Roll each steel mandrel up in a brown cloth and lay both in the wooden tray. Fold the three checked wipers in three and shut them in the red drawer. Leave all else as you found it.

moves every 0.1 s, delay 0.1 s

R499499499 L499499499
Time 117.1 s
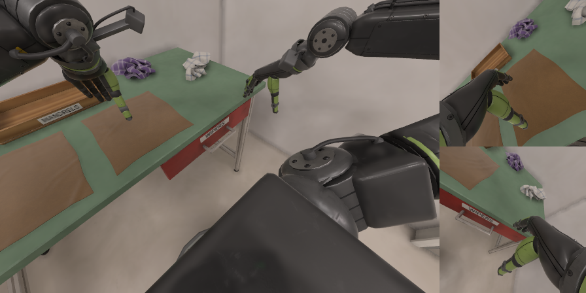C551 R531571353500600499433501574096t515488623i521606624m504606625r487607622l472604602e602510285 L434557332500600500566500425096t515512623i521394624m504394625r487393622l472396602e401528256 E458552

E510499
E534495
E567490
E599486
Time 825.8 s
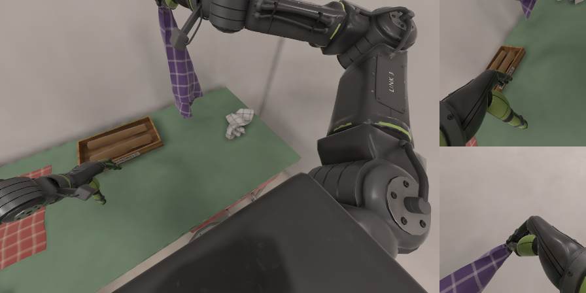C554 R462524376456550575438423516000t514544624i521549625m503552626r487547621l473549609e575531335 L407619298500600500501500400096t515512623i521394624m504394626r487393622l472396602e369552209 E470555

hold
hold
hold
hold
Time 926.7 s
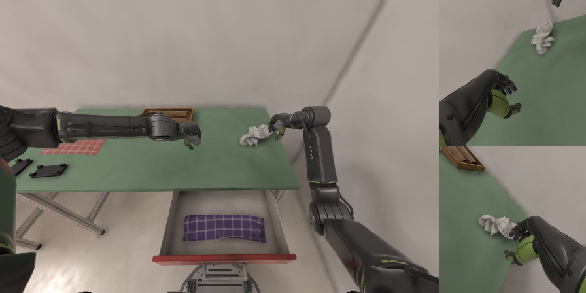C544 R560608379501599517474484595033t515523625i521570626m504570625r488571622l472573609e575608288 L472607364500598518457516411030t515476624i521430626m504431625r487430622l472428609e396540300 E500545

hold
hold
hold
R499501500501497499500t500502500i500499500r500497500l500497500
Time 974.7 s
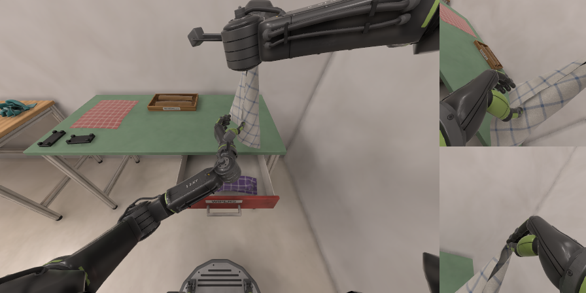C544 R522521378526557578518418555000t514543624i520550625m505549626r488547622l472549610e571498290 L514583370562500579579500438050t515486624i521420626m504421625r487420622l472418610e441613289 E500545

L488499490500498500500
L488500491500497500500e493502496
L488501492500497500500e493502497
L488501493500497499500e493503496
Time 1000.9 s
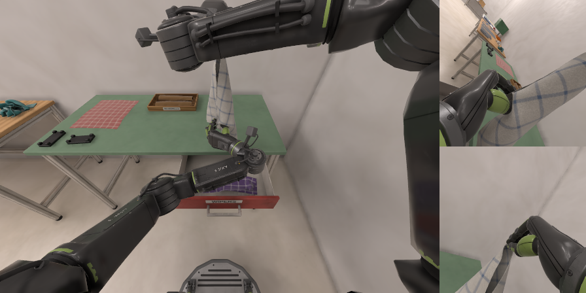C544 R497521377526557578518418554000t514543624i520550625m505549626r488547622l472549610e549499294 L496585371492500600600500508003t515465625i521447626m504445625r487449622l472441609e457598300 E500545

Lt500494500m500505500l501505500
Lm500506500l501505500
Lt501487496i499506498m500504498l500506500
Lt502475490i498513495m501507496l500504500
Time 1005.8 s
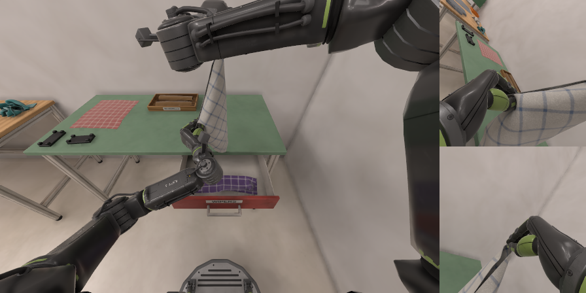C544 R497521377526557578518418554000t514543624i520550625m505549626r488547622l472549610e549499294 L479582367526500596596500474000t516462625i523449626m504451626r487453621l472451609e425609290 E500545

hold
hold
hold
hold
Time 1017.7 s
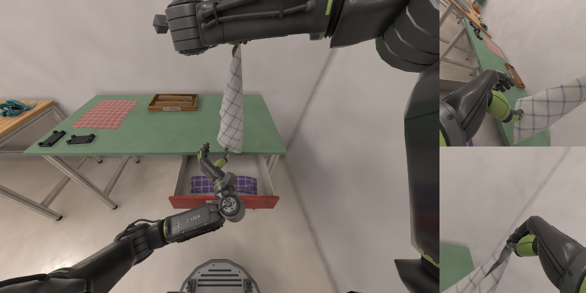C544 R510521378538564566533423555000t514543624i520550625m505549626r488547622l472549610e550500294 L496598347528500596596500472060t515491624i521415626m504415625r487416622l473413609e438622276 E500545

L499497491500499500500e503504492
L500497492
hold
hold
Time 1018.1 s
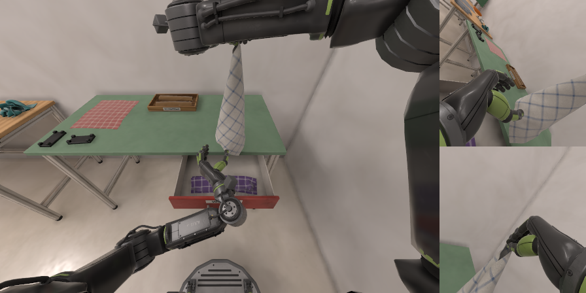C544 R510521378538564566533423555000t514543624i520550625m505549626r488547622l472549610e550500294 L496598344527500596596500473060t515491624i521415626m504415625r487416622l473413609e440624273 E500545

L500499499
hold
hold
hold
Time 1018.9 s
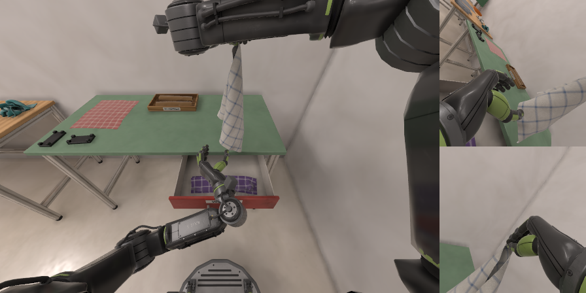C544 R510521378538564566533423555000t514543624i520550625m505549626r488547622l472549610e550500294 L496598344527500596596500473060t515491624i521415626m504415625r487416622l473413609e440624273 E500545

hold
hold
hold
hold
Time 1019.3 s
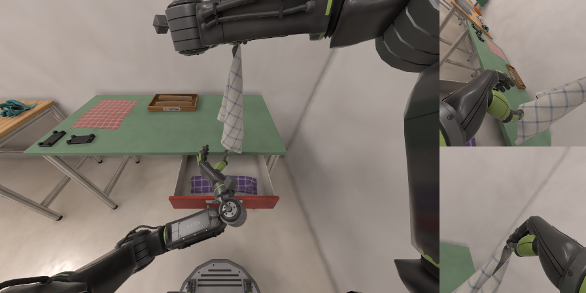C544 R510521378538564566533423555000t514543624i520550625m505549626r488547622l472549610e550500294 L496598344527500596596500473060t515491624i521415626m504415625r487416622l473413609e440624273 E500545

hold
hold
hold
hold
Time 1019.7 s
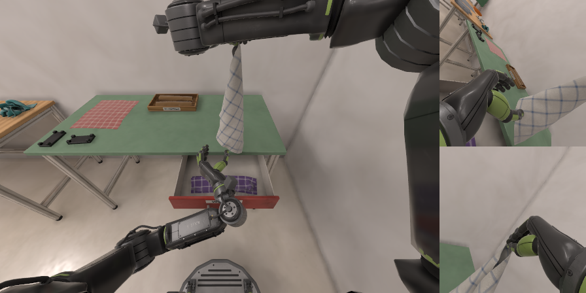C544 R510521378538564566533423555000t514543624i520550625m505549626r488547622l472549610e550500294 L496598344527500596596500473060t515491624i521415626m504415625r487416622l473413609e440624273 E500545

hold
hold
hold
hold
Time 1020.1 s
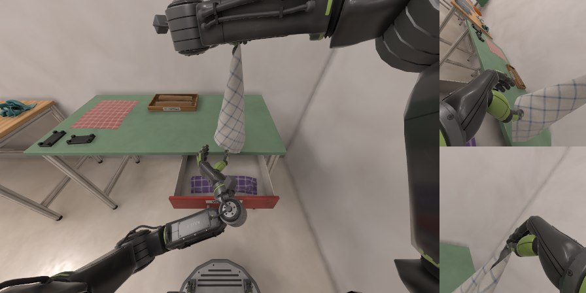C544 R510521378538564566533423555000t514543624i520550625m505549626r488547622l472549610e550500294 L496598344527500596596500473060t515491624i521415626m504415625r487416622l473413609e440624273 E500545

hold
hold
hold
hold
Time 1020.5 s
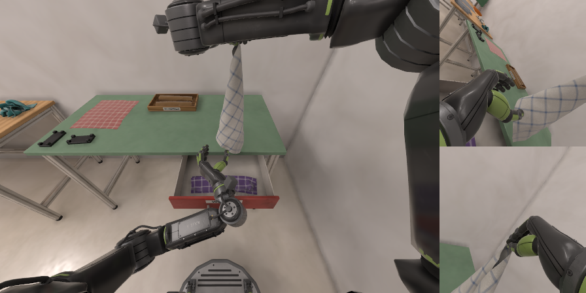C544 R510521378538564566533423555000t514543624i520550625m505549626r488547622l472549610e550500294 L496598344527500596596500473060t515491624i521415626m504415625r487416622l473413609e440624273 E500545

hold
hold
hold
hold
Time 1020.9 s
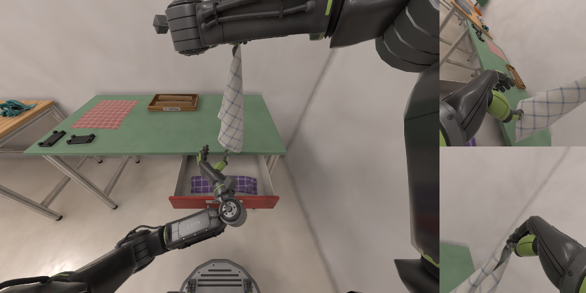C544 R510521378538564566533423555000t514543624i520550625m505549626r488547622l472549610e550500294 L496598344527500596596500473060t515491624i521415626m504415625r487416622l473413609e440624273 E500545

hold
hold
hold
hold
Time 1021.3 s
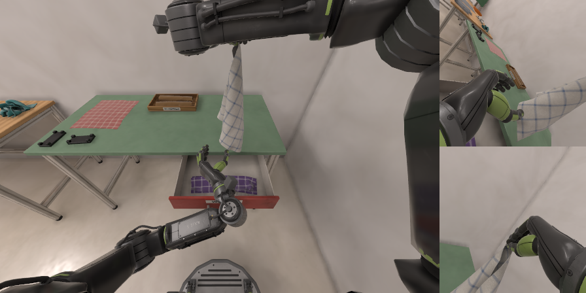C544 R510521378538564566533423555000t514543624i520550625m505549626r488547622l472549610e550500294 L496598344527500596596500473060t515491624i521415626m504415625r487416622l473413609e440624273 E500545

hold
hold
hold
hold
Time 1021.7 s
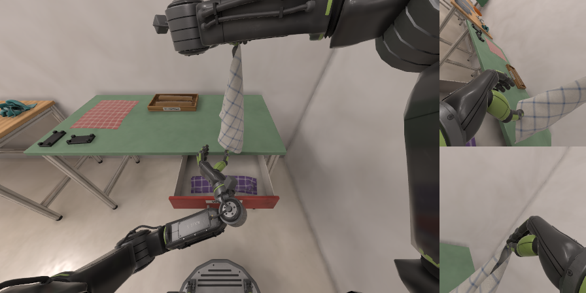C544 R510521378538564566533423555000t514543624i520550625m505549626r488547622l472549610e550500294 L496598344527500596596500473060t515491624i521415626m504415625r487416622l473413609e440624273 E500545

hold
hold
hold
hold
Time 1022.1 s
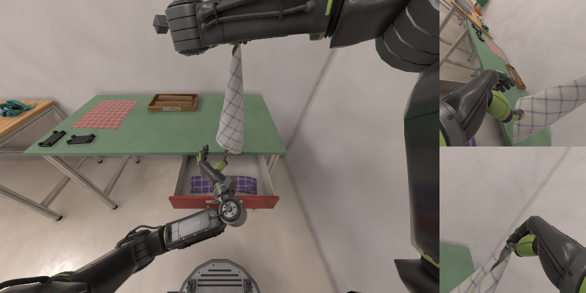C544 R510521378538564566533423555000t514543624i520550625m505549626r488547622l472549610e550500294 L496598344527500596596500473060t515491624i521415626m504415625r487416622l473413609e440624273 E500545

hold
hold
hold
hold
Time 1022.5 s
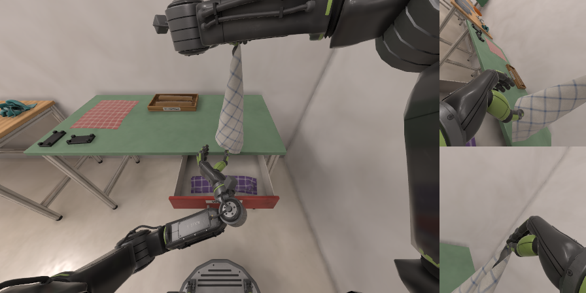C544 R510521378538564566533423555000t514543624i520550625m505549626r488547622l472549610e550500294 L496598344527500596596500473060t515491624i521415626m504415625r487416622l473413609e440624273 E500545

hold
hold
hold
hold
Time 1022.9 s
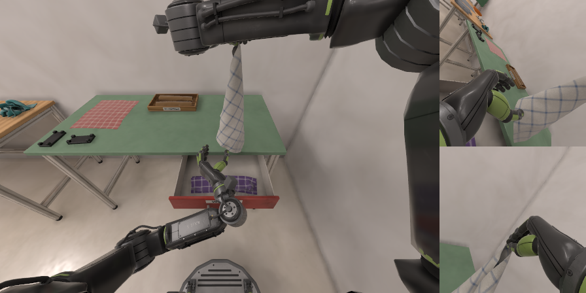C544 R510521378538564566533423555000t514543624i520550625m505549626r488547622l472549610e550500294 L496598344527500596596500473060t515491624i521415626m504415625r487416622l473413609e440624273 E500545

hold
hold
hold
hold
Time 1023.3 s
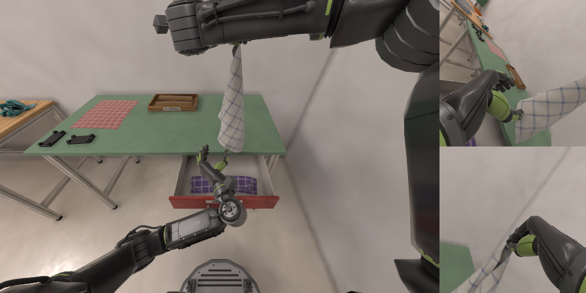C544 R510521378538564566533423555000t514543624i520550625m505549626r488547622l472549610e550500294 L496598344527500596596500473060t515491624i521415626m504415625r487416622l473413609e440624273 E500545

hold
hold
hold
hold
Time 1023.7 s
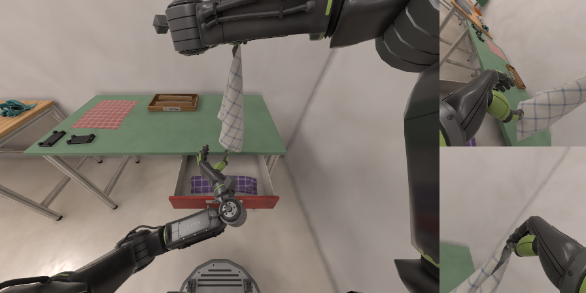C544 R510521378538564566533423555000t514543624i520550625m505549626r488547622l472549610e550500294 L496598344527500596596500473060t515491624i521415626m504415625r487416622l473413609e440624273 E500545

hold
hold
hold
hold
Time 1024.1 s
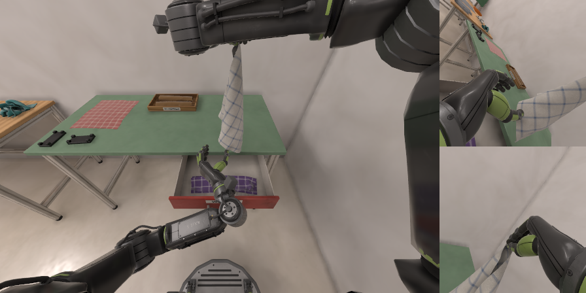C544 R510521378538564566533423555000t514543624i520550625m505549626r488547622l472549610e550500294 L496598344527500596596500473060t515491624i521415626m504415625r487416622l473413609e440624273 E500545

hold
hold
hold
hold
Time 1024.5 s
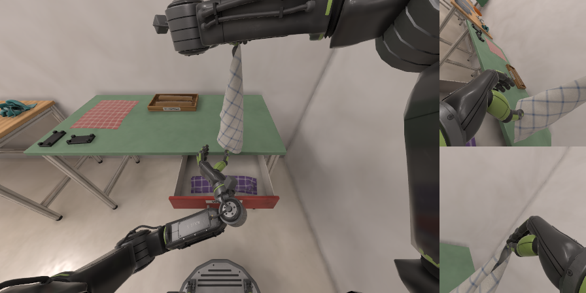C544 R510521378538564566533423555000t514543624i520550625m505549626r488547622l472549610e550500294 L496598344527500596596500473060t515491624i521415626m504415625r487416622l473413609e440624273 E500545

hold
hold
hold
hold
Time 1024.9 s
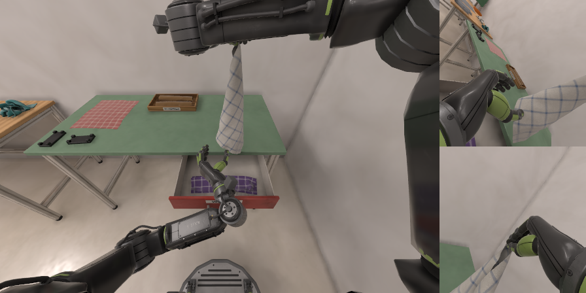C544 R510521378538564566533423555000t514543624i520550625m505549626r488547622l472549610e550500294 L496598344527500596596500473060t515491624i521415626m504415625r487416622l473413609e440624273 E500545

hold
hold
hold
hold
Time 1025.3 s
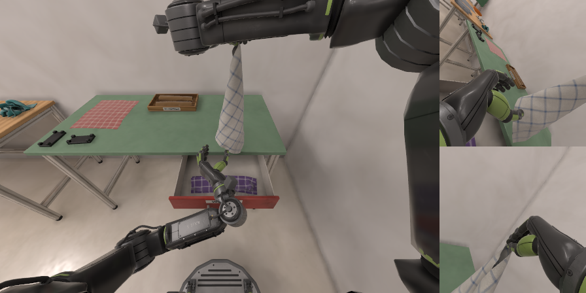C544 R510521378538564566533423555000t514543624i520550625m505549626r488547622l472549610e550500294 L496598344527500596596500473060t515491624i521415626m504415625r487416622l473413609e440624273 E500545

hold
hold
hold
hold
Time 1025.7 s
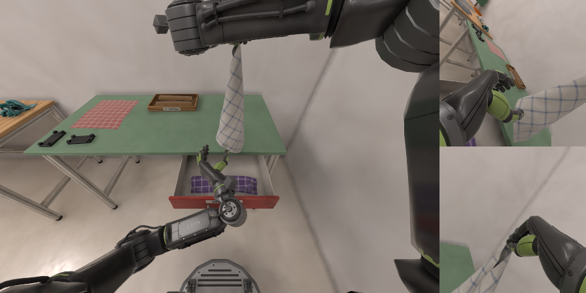C544 R510521378538564566533423555000t514543624i520550625m505549626r488547622l472549610e550500294 L496598344527500596596500473060t515491624i521415626m504415625r487416622l473413609e440624273 E500545

hold
hold
hold
hold
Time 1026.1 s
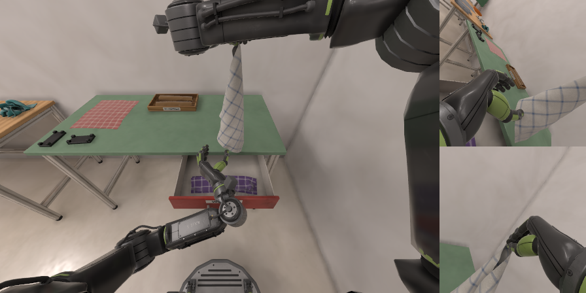C544 R510521378538564566533423555000t514543624i520550625m505549626r488547622l472549610e550500294 L496598344527500596596500473060t515491624i521415626m504415625r487416622l473413609e440624273 E500545

hold
hold
hold
hold
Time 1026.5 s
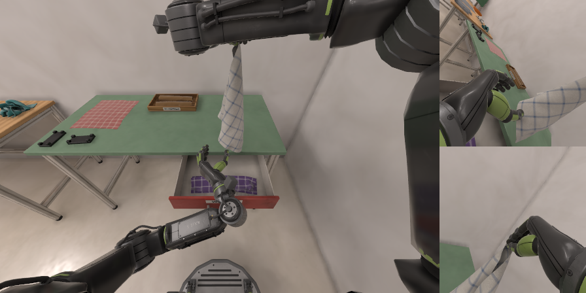C544 R510521378538564566533423555000t514543624i520550625m505549626r488547622l472549610e550500294 L496598344527500596596500473060t515491624i521415626m504415625r487416622l473413609e440624273 E500545

hold
hold
hold
hold
R502498498501497500500 L498500499500501500500
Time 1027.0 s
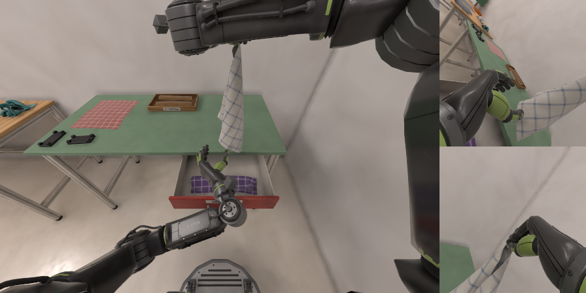C544 R510521378538564566533423555000t514543624i520550625m505549626r488547622l472549610e550500294 L496598344527500596596500473060t515491624i521415626m504415625r487416622l473413609e440624273 E500545

R503497497501494500500 L496500499500503500500
R504497496501493500500e516495495 L495500499500505500500
R504497496501492500500e517496495 L495501499500505500500
R505497497501492500500e519498496 L493501500500505500500
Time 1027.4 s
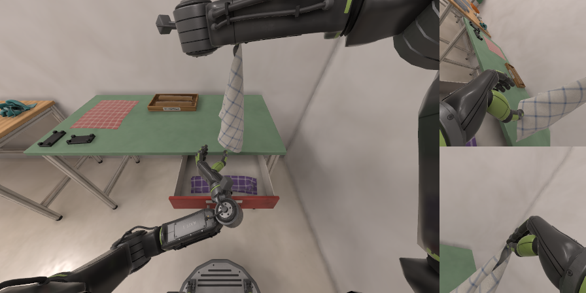C544 R510520378534563570528423557000t514543624i520550625m505549626r488547622l472549610e555498293 L494598344531500595595500469060t515491624i521415626m504415625r487416622l473413609e436624272 E500545

R505497497501491500500e520498496 L494501500500505500500
R504497496501490500500 L494501500501505500500
R505497496501490500500 L494501500501506500500
R505497496501490500500 L493502500500506500500
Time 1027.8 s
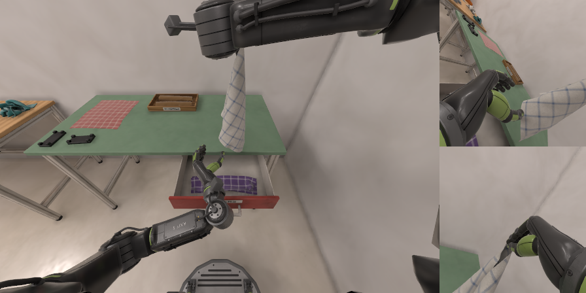C544 R512519377524562574520422559000t514543624i520550625m505549626r488547622l472549610e564497291 L492599345538500593593500462060t515491624i521415626m504415625r487416622l473413609e429623271 E500545

R505496496501490500500 L493501500500506500500
R505496496501489500500 L493501501500506500500
R505496496501488500500 L492501501500507500500
R506497496501488500500 L493502500500507500500
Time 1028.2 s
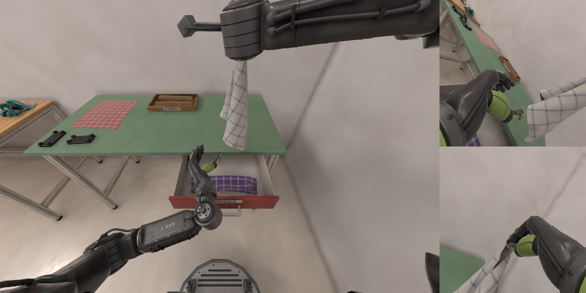C544 R514518376512562578511421561000t514543624i520550625m505549626r488547622l472549610e574498289 L489600345546500589589500454060t515491624i521415626m504415625r487416622l473413609e421622270 E500545

R506497496501488500500e524505492 L493502500500507500500e482496494
R506497496501488500500 L493502501500507500500e484498491
R506495496501488500500 L493502500500507500500e484497491
R506496496501488500500 L494502500500507500500e484496491
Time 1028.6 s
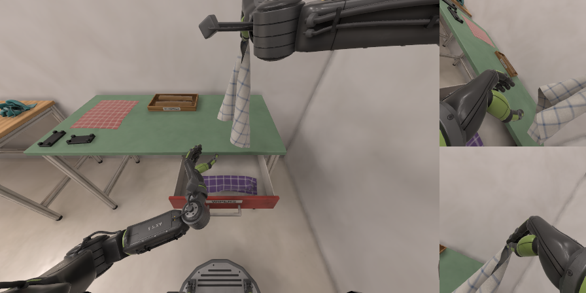C544 R515517375498560580500420560000t514543624i520550625m505549626r488547622l472549610e585500285 L487601346556500583583500444060t515491624i521415626m504415625r487416622l473413609e413620267 E500545

R506497496501487501500 L494502501500507500500e484495492
R506497496502487500500 L494503501500507500500e484495492
R506496497502487500500 L494503501500508500500e485495492
R506496496501487500500 L494502501500508500500e485494492
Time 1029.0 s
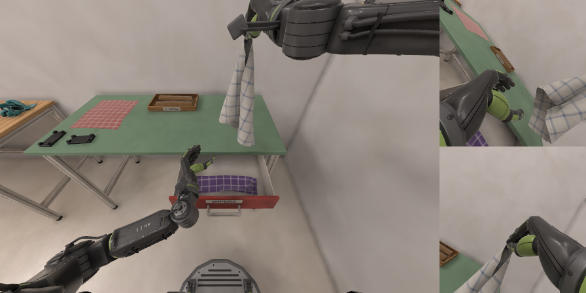C544 R517516374483559579489419558000t514543624i520550625m505549626r488547622l472549610e595505282 L484603346564500577577500436060t515491624i521415626m504415625r487416622l473413609e406618264 E500545

R506496496501487500500m500490494 L494502500500507500500e486494492
R506496496502487500500 L495502501500507500500e488494493
R506497497501487501500 L496503501500508500500e488494494
R505496497501487500500 L496503501500508500500e489494494
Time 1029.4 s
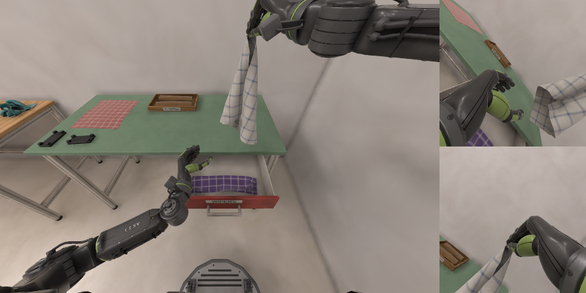C544 R519515372468558575478418553000t514543624i520549625m503549626r488547622l472549610e603510279 L482604347573500569569500427060t515491624i521415626m504415625r487416622l473413609e400616261 E500545

R505496497501486500500 L495503502500508500500e490494494
R505496496501486500500 L496503502500508500500e490494496
R505497496500487500500 L496503502500508500500e490493498
R505496496500487500500 L497502503500508500500e493496497
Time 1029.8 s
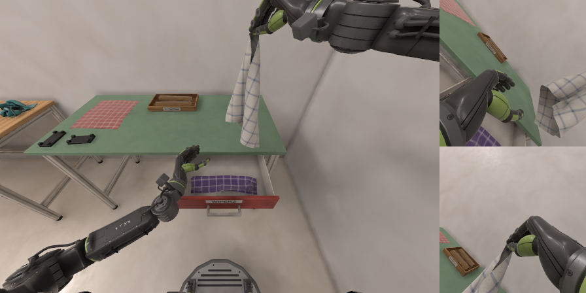C544 R521514372455557569469418548000t513543624i520550625m502549626r488547622l472549610e608513276 L481606348580500560560500420060t515491624i521415626m504415625r487416622l473413609e395613258 E500545

R505496497500487500500 L497502504500508500500e496498495
R505496497500487500500 L497504504500508500500e498499496
R504496496500487500500 L497503505500508500500e498499497
R504496496500487500500 L497503505500508500500e499499499
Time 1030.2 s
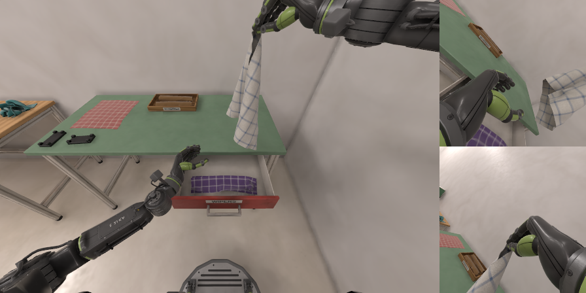C544 R523513370442557559460418541000t513543624i520550625m502549626r488547622l472549610e608512274 L480607349587500550550500413060t515491624i521415626m504415625r487416622l473413609e393612257 E500545

R504496497500488500500 L497503505500508500500e499499501
R504497497500488500500 L497503506500508500500e500499502
R504498496501488500500 L498502506500507500500
R503497496501488500500 L498502506500507501500
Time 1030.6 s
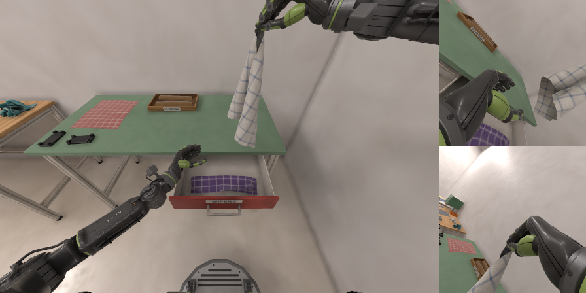C544 R524512369431557545452418532000t513543624i520550625m503549626r488547622l472549610e606511276 L479609352593500538538500407060t515491624i521415626m504415625r487416622l473413609e392611256 E500545

R503497497500489500500 L499503506500507501500
R503497497500489500500e495508513 L498503506500507500500
R503497497500489500500 L498502506500507500500
R503497497500490500500 L499502506501506500500
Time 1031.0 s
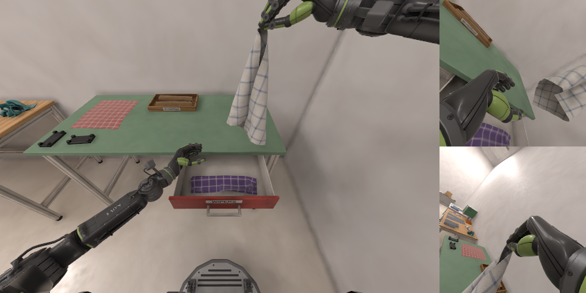C544 R526511367425557535448418523000t513543624i520550625m503549626r488547622l472549610e604513280 L479611354596500529529500404060t515491624i521415626m504415625r487416622l473413609e392611259 E500545

R502497497500490500500 L499502506500506500500
R503498497500490500500 L500503505500506500500
R503497497500491500500 L499502506500506500500e501496511
R502497497500491500500 L499502505500505500500e500495512
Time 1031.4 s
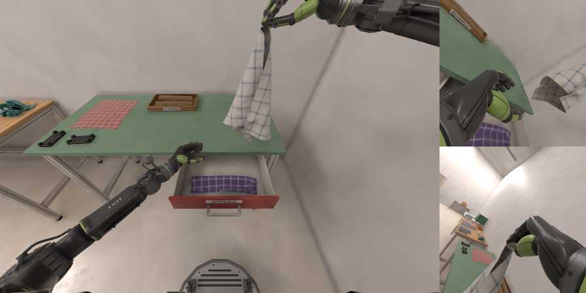C544 R527510366421557521445418514000t513543624i520550625m503549626r488547622l472549610e601515285 L479612357598500518518500402060t515491624i521415626m504415625r487416622l473413609e394611261 E500545

R501497497500491500500 L498501505500505500500e500495511
R501497497500492500500 L499502504500505500500e501496510
R501498497501493500500 L500500504500504500500e501496510
Le501497506
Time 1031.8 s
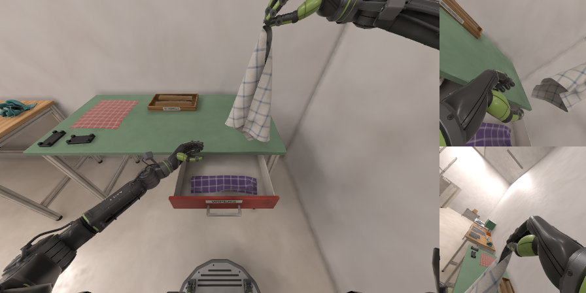C544 R528510365419557510443418507000t513544624i520550625m503549626r488547622l472549610e597516290 L479613359599500510510500401060t515491624i521415626m504415625r487416622l473413609e394609265 E500545

L500499500
R501498498
hold
hold
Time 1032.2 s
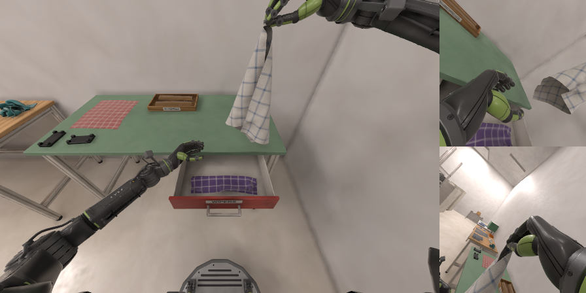C544 R528510364418557508443418505000t513544624i520550625m503549626r488547622l472549610e596516291 L479614360600500508508500400060t515491624i521415626m504415625r487416622l473413609e394608267 E500545

hold
L500499499
hold
hold
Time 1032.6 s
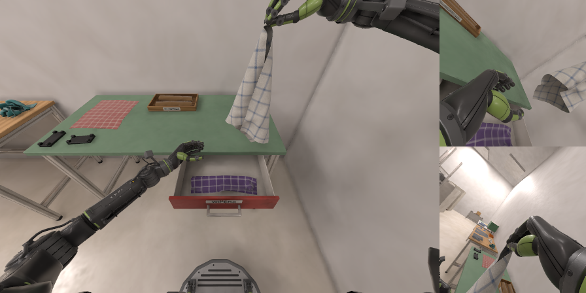C544 R528510364418557508443418505000t513544624i520550625m503549626r488547622l472549610e596516291 L479614360600500508508500400060t515491624i521415626m504415625r487416622l473413609e394608267 E500545

hold
hold
hold
hold
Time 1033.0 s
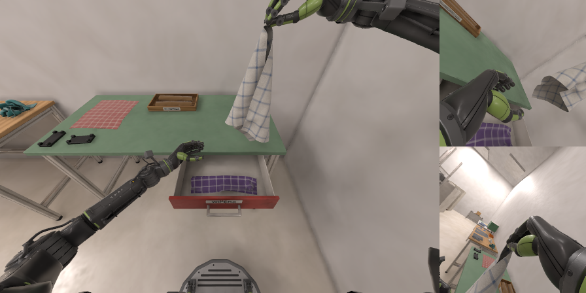C544 R528510364418557508443418505000t513544624i520550625m503549626r488547622l472549610e596516291 L479614360600500508508500400060t515491624i521415626m504415625r487416622l473413609e394608267 E500545

hold
hold
hold
hold
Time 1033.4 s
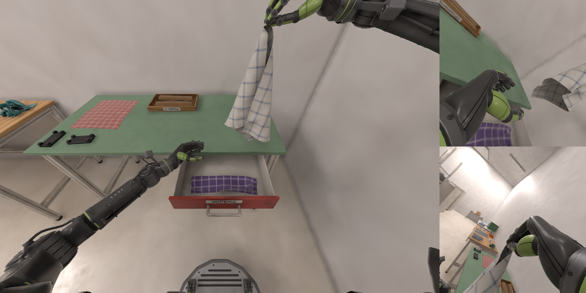C544 R528510364418557508443418505000t513544624i520550625m503549626r488547622l472549610e596516291 L479614360600500508508500400060t515491624i521415626m504415625r487416622l473413609e394608267 E500545

hold
hold
hold
hold
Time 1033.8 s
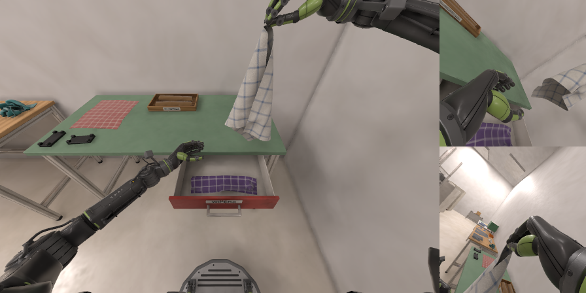C544 R528510364418557508443418505000t513544624i520550625m503549626r488547622l472549610e596516291 L479614360600500508508500400060t515491624i521415626m504415625r487416622l473413609e394608267 E500545

hold
hold
hold
hold
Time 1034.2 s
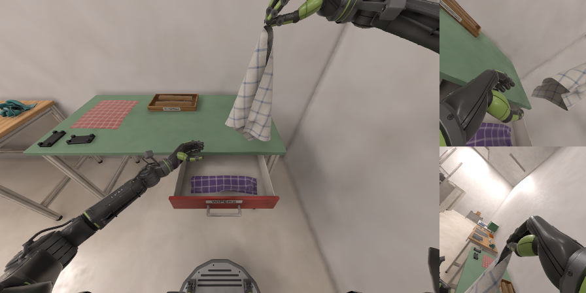C544 R528510364418557508443418505000t513544624i520550625m503549626r488547622l472549610e596516291 L479614360600500508508500400060t515491624i521415626m504415625r487416622l473413609e394608267 E500545

hold
hold
hold
hold
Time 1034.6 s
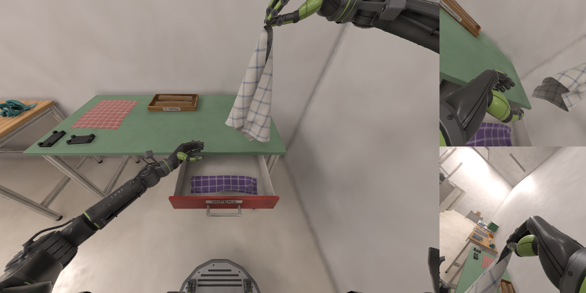C544 R528510364418557508443418505000t513544624i520550625m503549626r488547622l472549610e596516291 L479614360600500508508500400060t515491624i521415626m504415625r487416622l473413609e394608267 E500545

hold
hold
hold
hold
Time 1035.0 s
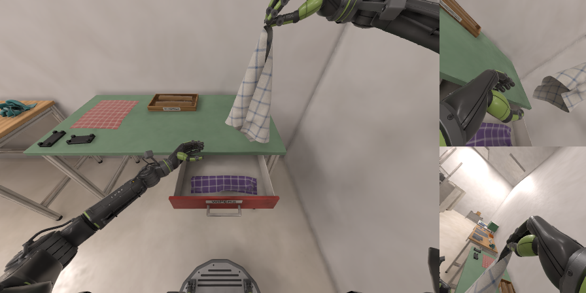C544 R528510364418557508443418505000t513544624i520550625m503549626r488547622l472549610e596516291 L479614360600500508508500400060t515491624i521415626m504415625r487416622l473413609e394608267 E500545

hold
hold
hold
hold
